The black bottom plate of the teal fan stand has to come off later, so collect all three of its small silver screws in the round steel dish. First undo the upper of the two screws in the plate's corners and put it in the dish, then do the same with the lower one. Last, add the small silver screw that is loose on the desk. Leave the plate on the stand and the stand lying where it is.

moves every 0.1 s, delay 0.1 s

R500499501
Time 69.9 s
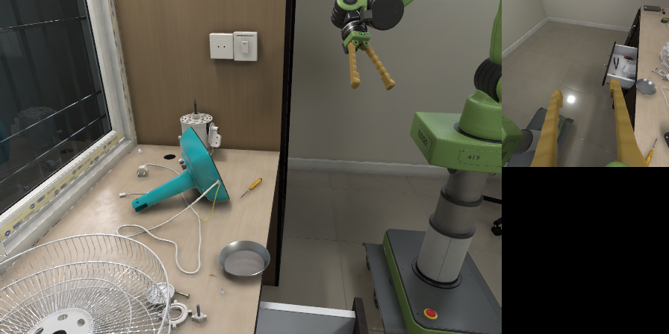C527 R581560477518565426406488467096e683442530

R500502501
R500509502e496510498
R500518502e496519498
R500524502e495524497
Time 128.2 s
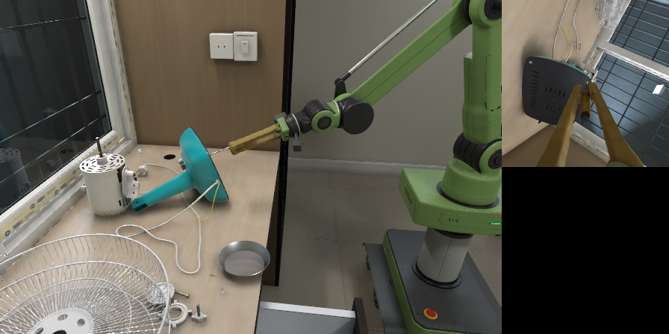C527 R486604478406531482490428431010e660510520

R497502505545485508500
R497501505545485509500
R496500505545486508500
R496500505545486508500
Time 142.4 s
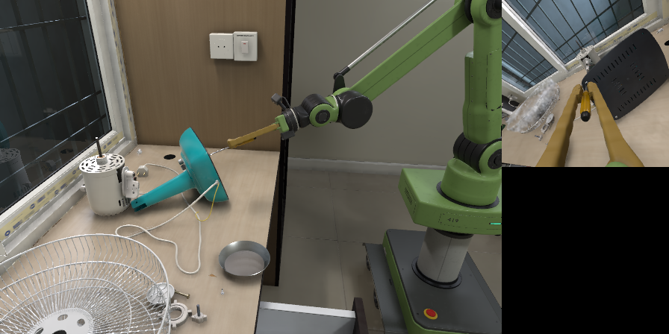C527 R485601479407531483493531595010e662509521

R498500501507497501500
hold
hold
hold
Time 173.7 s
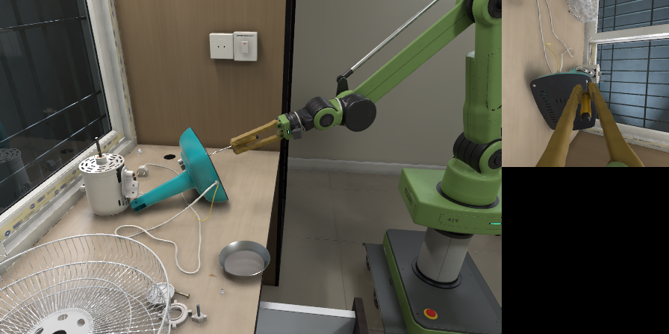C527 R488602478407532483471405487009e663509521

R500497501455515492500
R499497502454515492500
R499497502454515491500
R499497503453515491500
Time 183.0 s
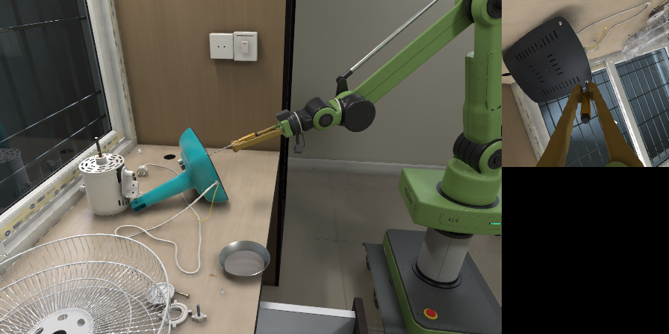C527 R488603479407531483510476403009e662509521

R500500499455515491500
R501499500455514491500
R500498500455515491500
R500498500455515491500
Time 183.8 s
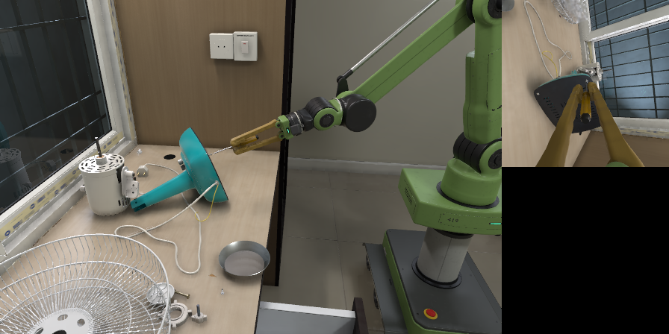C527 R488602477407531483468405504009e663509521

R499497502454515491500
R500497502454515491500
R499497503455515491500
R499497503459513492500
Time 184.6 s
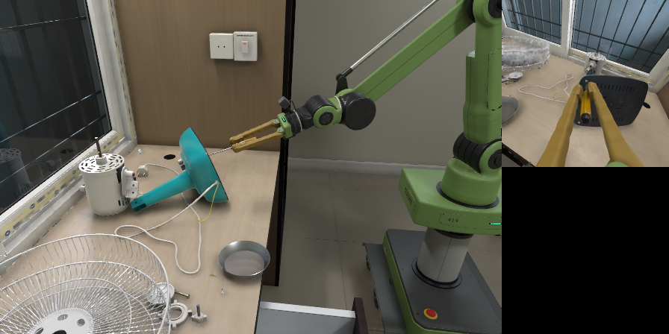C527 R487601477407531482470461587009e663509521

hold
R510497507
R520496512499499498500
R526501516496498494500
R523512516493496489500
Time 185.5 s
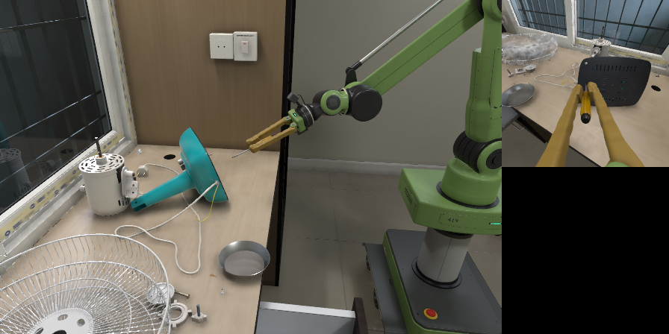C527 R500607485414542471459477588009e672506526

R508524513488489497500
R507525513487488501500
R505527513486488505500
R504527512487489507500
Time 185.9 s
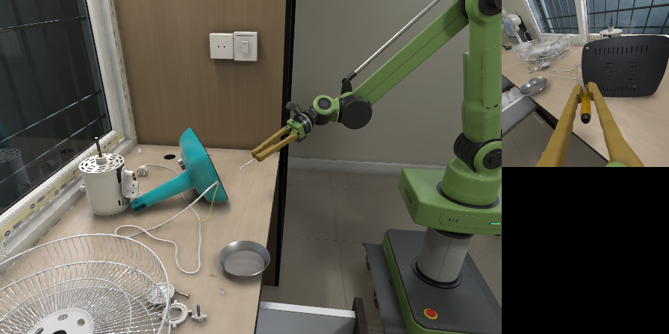C527 R504617490421537451445494583009e662509529

R502527512488490509500
R501525512488492511500
R500525511489493511500
R500527509491494510500
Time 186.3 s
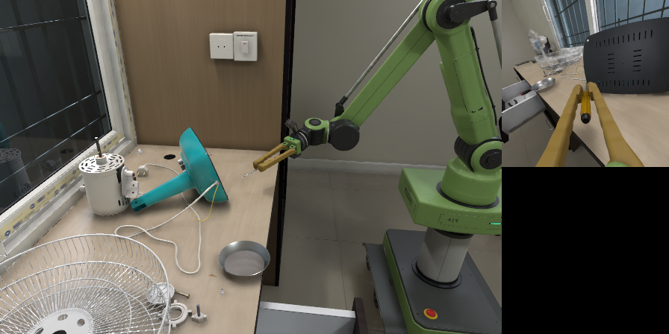C527 R506628495426515435434500575009e639519535

R500528507493496508500
R500526504496497504500
R500521501
R499516501
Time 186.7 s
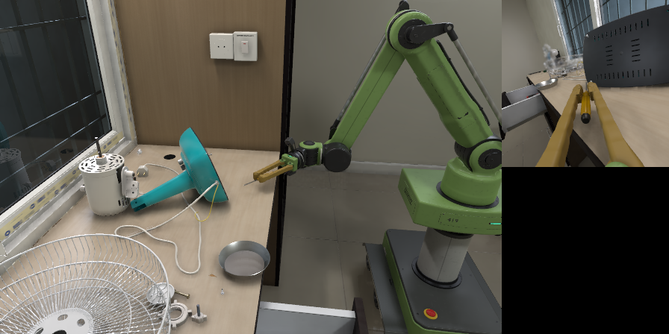C527 R506640497429499430430500571009e620532540

R500511501
R500508501
R500507501
hold
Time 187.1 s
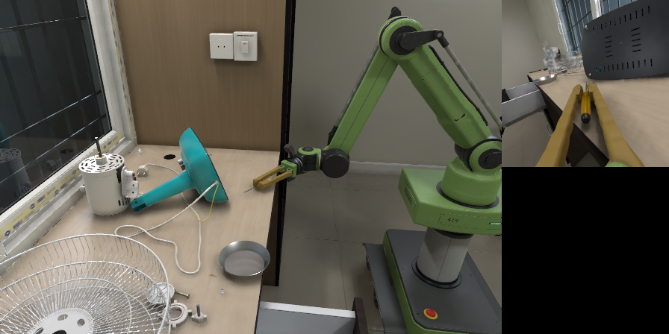C527 R506645497429500429429500571009e616536540

hold
hold
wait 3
R500499500
R500499499
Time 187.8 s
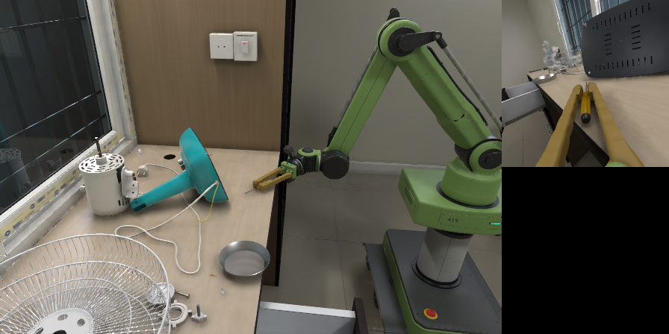C527 R506646497429500429429500571009e615537540

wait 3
R500500501
hold
R500501501
hold
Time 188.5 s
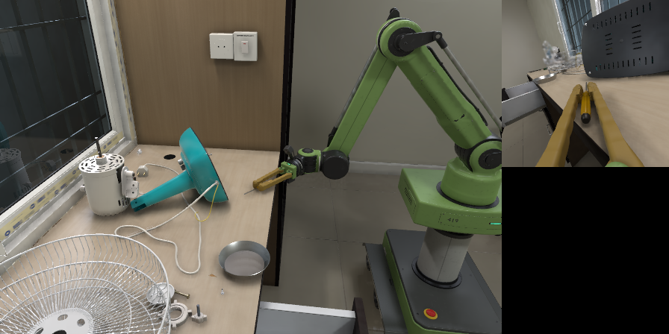C527 R506646497429500429429500571009e615537540

hold
R500499501
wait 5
R500499501500500500520
hold
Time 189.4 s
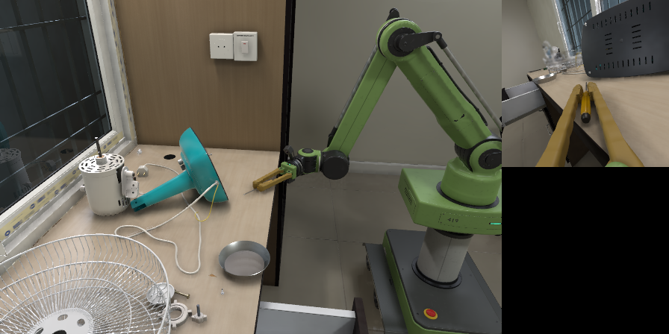C527 R506647497429500429429500571009e615537540

hold
hold
hold
hold
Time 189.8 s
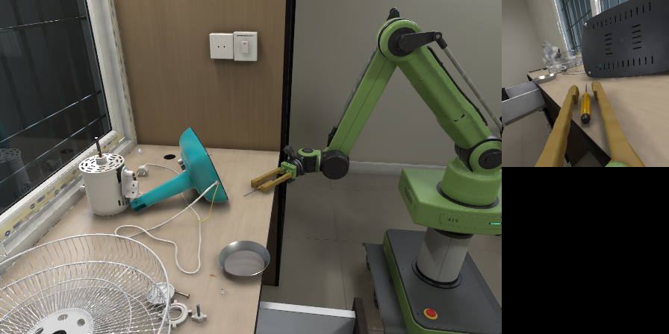C527 R506646497429500429429500571029e615537540

hold
hold
R501488501
R500476500500501500487
R500466498500502497500
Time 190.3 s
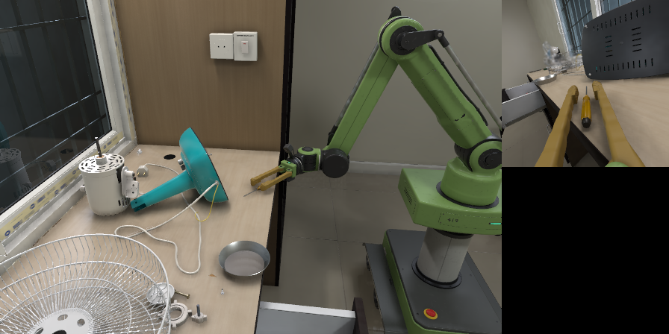C527 R506643497429500429429500571029e616536540

R496463495499503493500
R494463491499505489500
R491470487499507485500
R489472486499509484500
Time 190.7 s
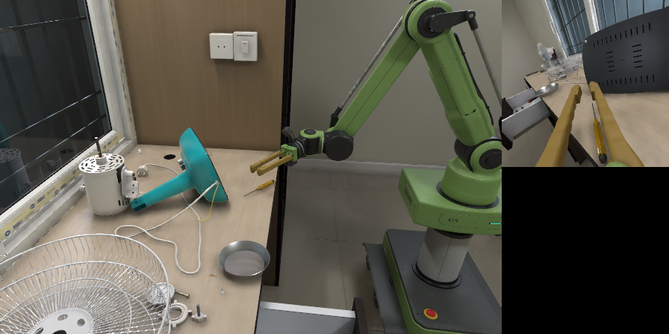C527 R504629494426510433434509574016e632523536

R486472485498511484500
R481471484497513485500
R476470484497514487500
R469470483496515490500
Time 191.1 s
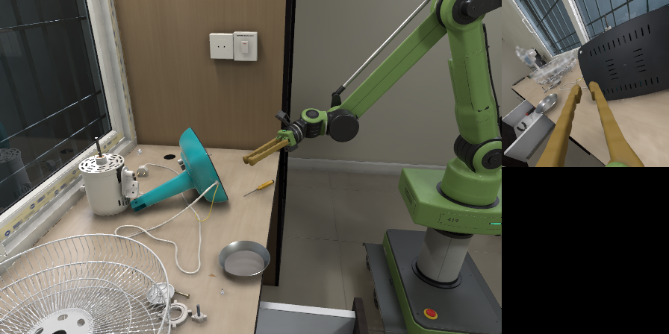C527 R497617487421526445450525583016e649514530

R464471482495516492500
R461477482495515495500
R463483485495512498500
R470494489497507500500
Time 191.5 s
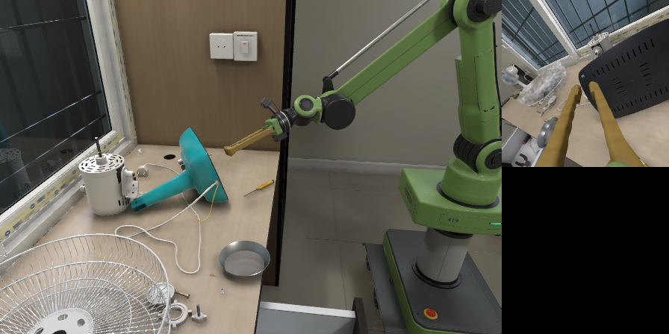C527 R482606479414532460472534590016e654512525

R479501493
R489502497
hold
hold
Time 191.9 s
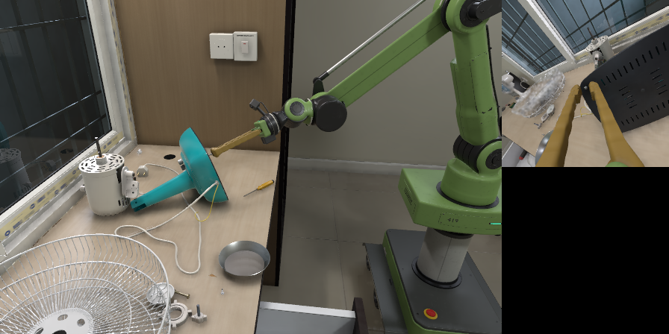C527 R474606476412532463475535590016e648514522

hold
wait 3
R499500503
hold
hold
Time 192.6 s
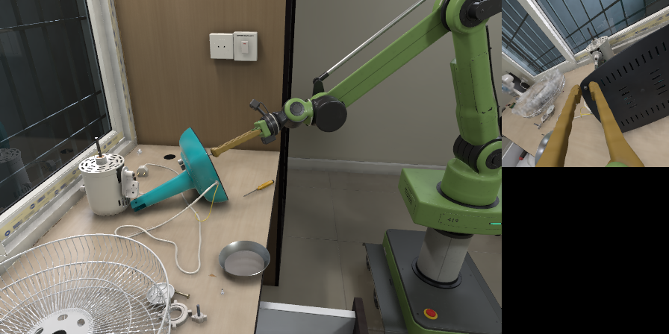C527 R474606476412531463475536590016e648514522

hold
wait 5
R498500500
R496502499
R495502499
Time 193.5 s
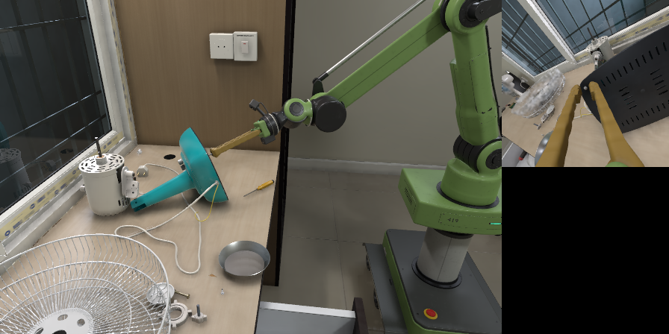C527 R473606476412531463475535590016e648515522

R496501500
R497500501
hold
R500500502
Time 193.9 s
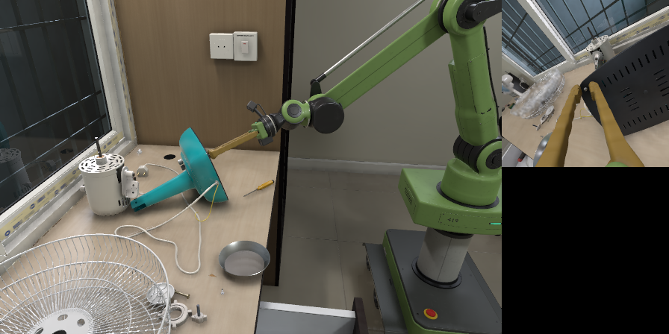C527 R472607475412531463475535590016e646515522

hold
hold
hold
hold
R499500501
hold
R499500501
R500499502
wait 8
R500499502499500500500
R500499502499500500484
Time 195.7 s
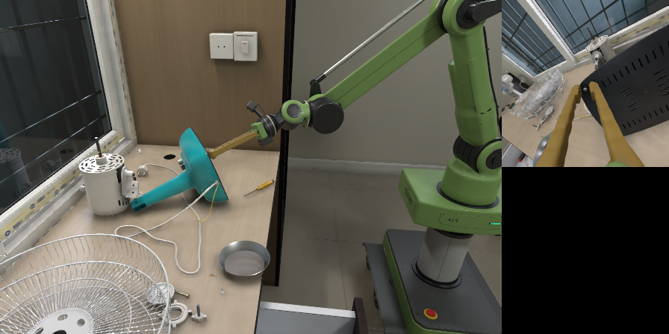C527 R472607475412531463475536590016e646515522

hold
hold
hold
hold
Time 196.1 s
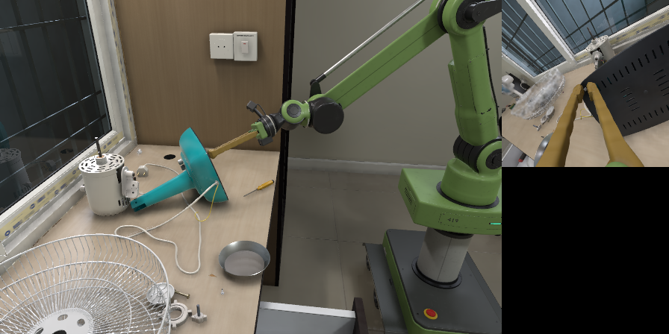C527 R472607475412531463475536590007e646515522

hold
hold
hold
R500499502517494507500
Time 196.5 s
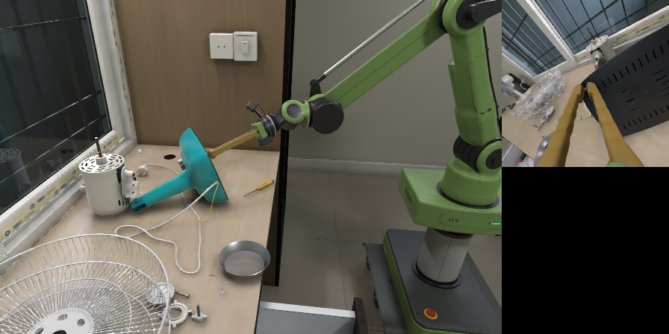C527 R472607475412531463475536590006e646515522

R500499502535488515500
R501499502543485519500
R501500502544484519500
R500499502544484518500
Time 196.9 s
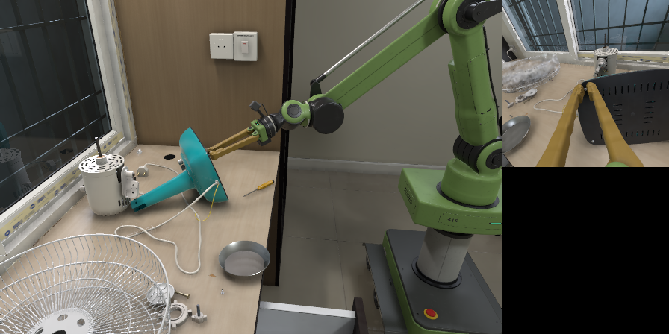C527 R472607475412531463457484589006e646515522

R500499502543485518500
R500499501543485518500
R500500501543484519500
R500499502543484519500
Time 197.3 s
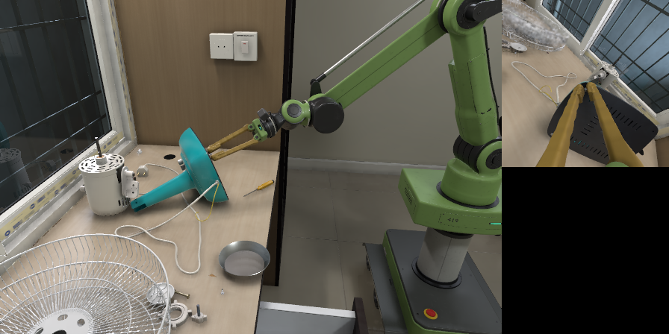C527 R472607475412532464453426549006e646515522

R500499502543484519500
R500500502544485518500
R500500502544485518500
R500500502544485519500
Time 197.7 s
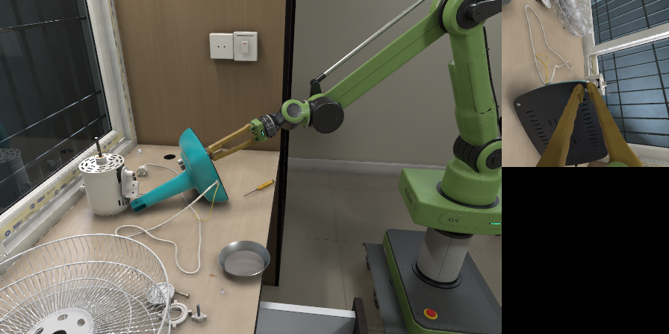C527 R472607475412532464473405483006e646515522

R500499503543484519500
R501499502543484518500
R500499502543485518500
R500499501543485519500
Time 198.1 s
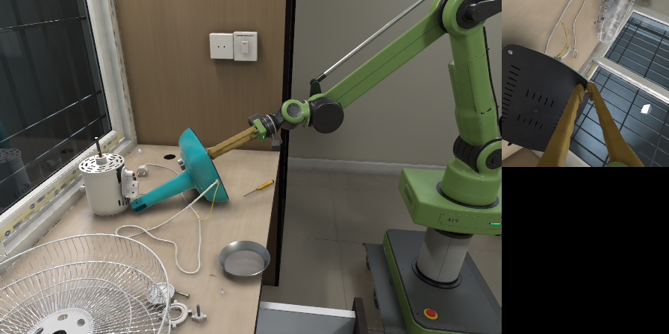C527 R472607476412532463506432427005e646515522

R500499501543484519500
R501498501544484519500
R500498501544484519500
R500498501543484519500
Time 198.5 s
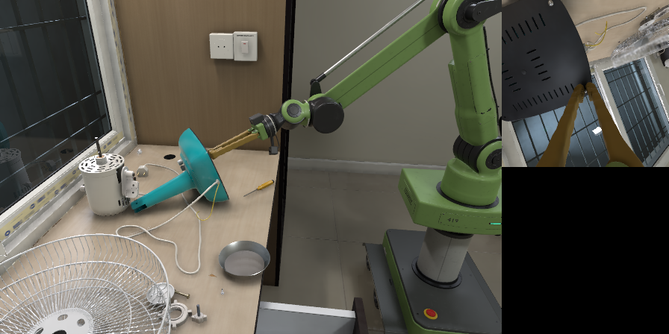C527 R472607476412532464536493407004e646515522

R500499501544484519500
R501499502544484519500
R501499502544484520500
R500499502543484519500
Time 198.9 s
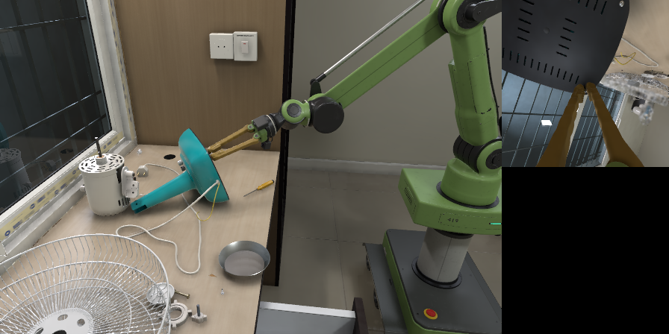C527 R472607476413532463549557434004e646515522

R500499502544485519500
R500499502544484520500
R500499502544484520500
R500499502544485519500
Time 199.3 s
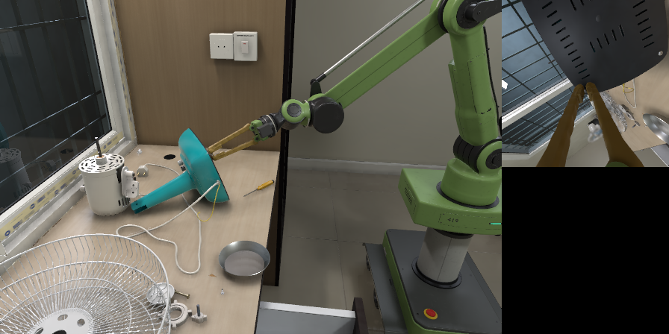C527 R472607475413532463536593494004e646515522

R500499502544485519500
R500499502543484519500
R500500502534488515500
R500500502517494508500
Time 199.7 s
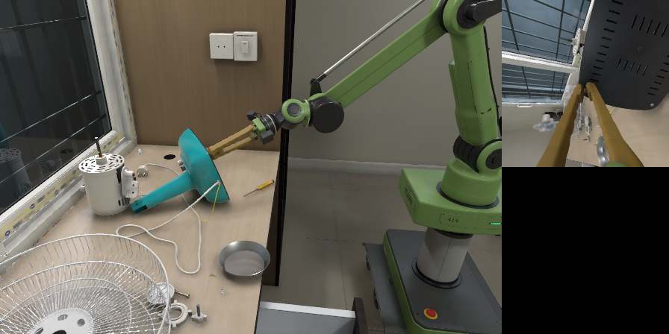C527 R472607475413531463506583556004e646515522

hold
hold
hold
hold
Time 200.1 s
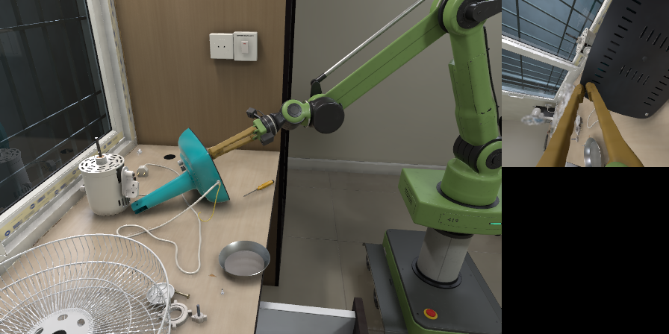C527 R472607475412531463501578563003e646515522

R500500502500500500510
hold
hold
hold
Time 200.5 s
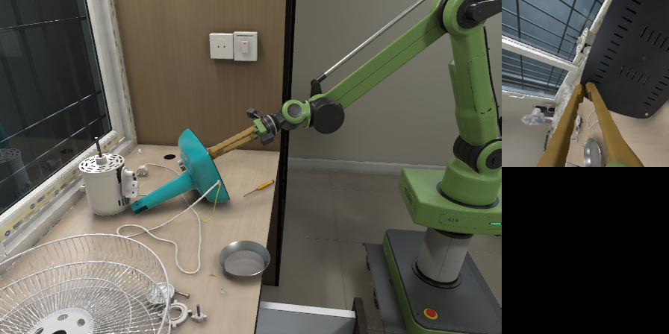C527 R472607475412531463501578563004e646515522

hold
hold
hold
hold
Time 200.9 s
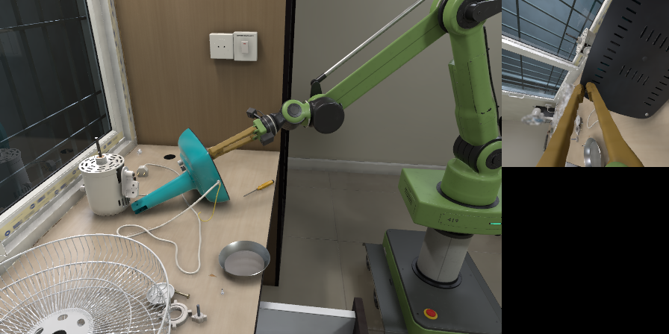C527 R472607475412531463501578563005e646515522

R500500502
hold
hold
hold
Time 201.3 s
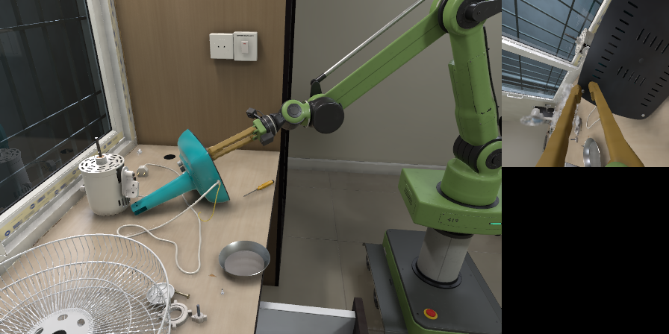C527 R472607476412531464501577563015e646515522

R500498501500500500500
hold
hold
hold
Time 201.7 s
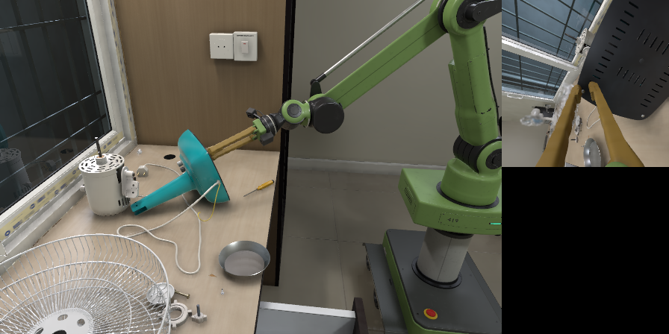C527 R472607476412531464501577563015e646515522

R501499502483506493500
R501499502465512486500
R501499501458514482500
R501498502457515482500
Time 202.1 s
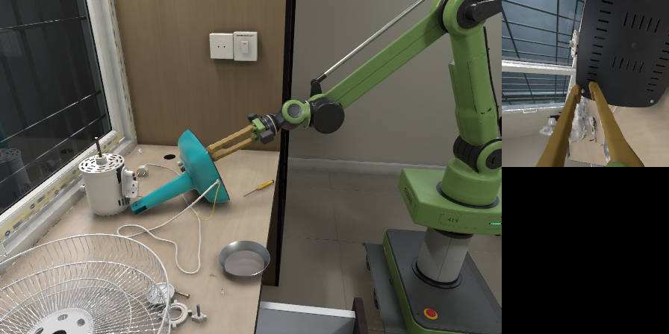C527 R472607476412531464518592536016e646515522

R501498502456515482500
R501499502456515482500
R500500502457515482500
R500500502458515482500
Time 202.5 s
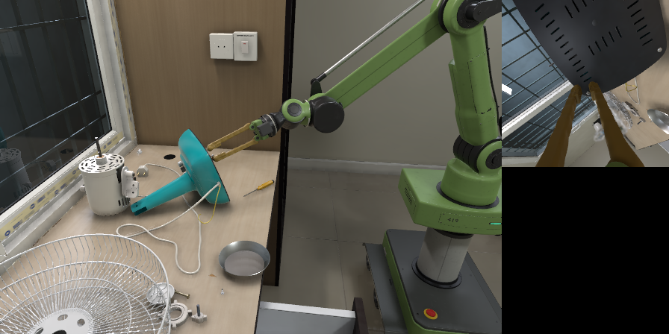C527 R472607476413531463543585470016e646515522

R500499501457515482500
R500499502457515482500
R500500502458515482500
R500499502458515482500
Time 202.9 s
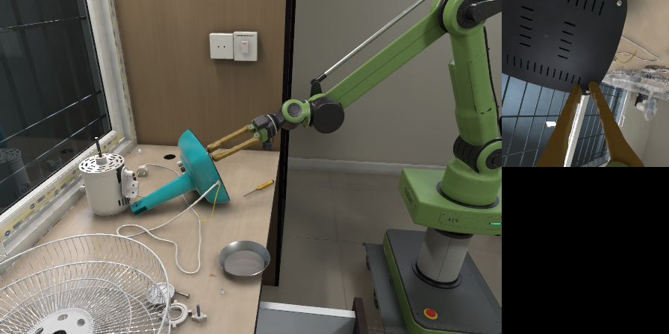C527 R472607476412531463547537420016e646515522

R500499501457515482500
R500500501457515482500
R500500502458515482500
R499499502458515482500
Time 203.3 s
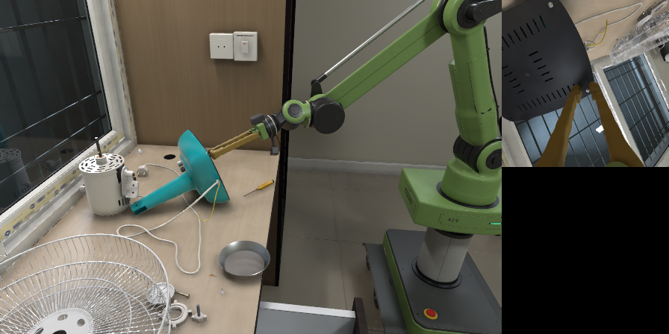C527 R472607475412531463528471408016e646515522

R499499503457515482500
R500500503457515481500
R500500503457515481500
R499500502457515482500
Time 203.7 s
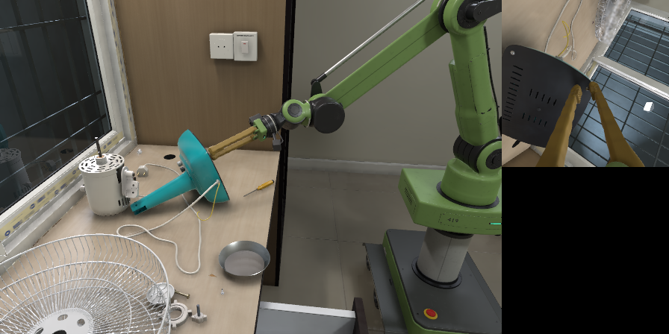C527 R472607476412531463495419441017e646515522

R499500502458515482500
R500499502458515482500
R500499502457515482500
R500500501457515482500
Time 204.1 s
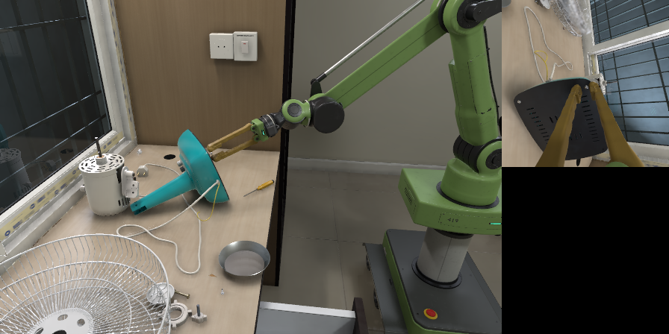C527 R472607476412531463466406502016e646515522

R500500501457515482500
R500499502458515482500
R500499502458515482500
R500499502457515482500
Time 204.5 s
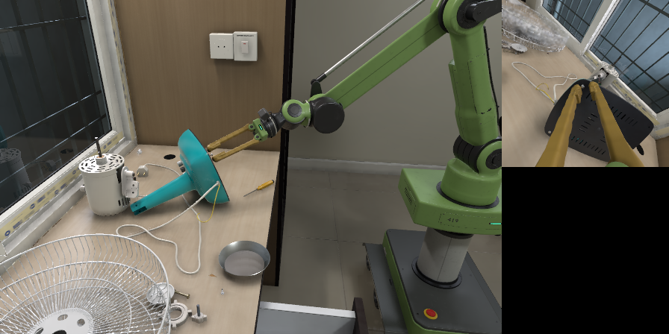C527 R472607476412531463452438562016e646515522

R500499501457515482500
R500500502457515482500
R500500502458515482500
R500500502459514482500
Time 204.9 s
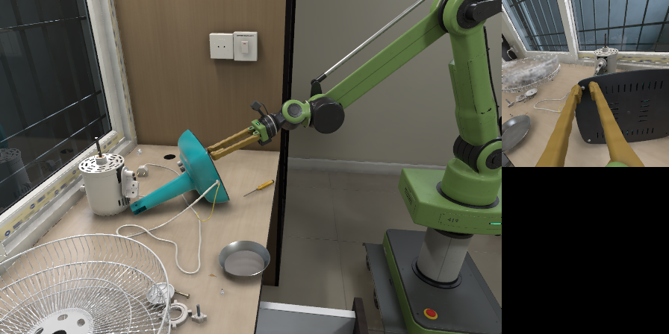C527 R472607476412531463462501592016e646515522

R500499501472510488500
R500499502488505495500
R500499502497501499500
hold
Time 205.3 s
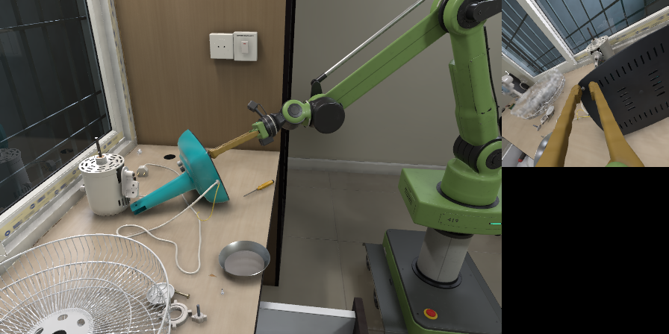C527 R472607476412531464476536590016e646515522

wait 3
R499500501
hold
R500499502
R501499502
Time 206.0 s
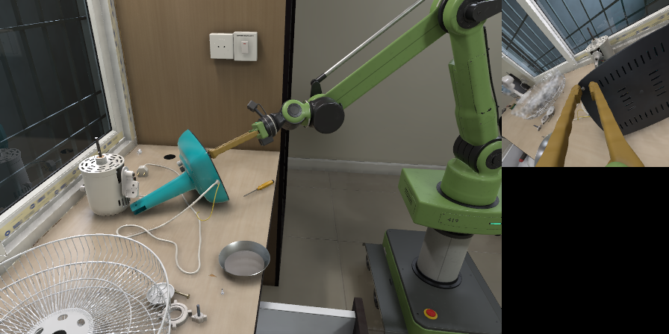C527 R472607476412531463475536590016e646515522

hold
hold
hold
hold
R500500502
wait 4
R501499502499500499500
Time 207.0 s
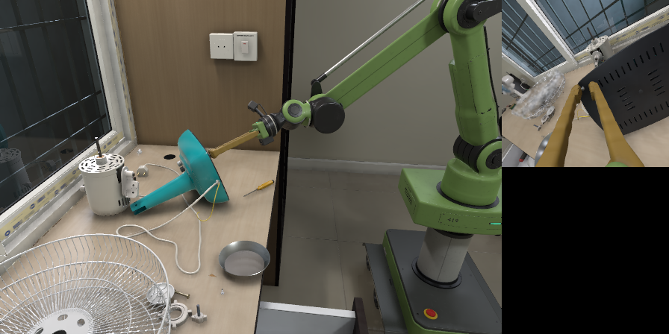C527 R472607476412531463475536590016e646515522

R501497501495499497500
R501496500491499495500
R500497499493499496500
hold
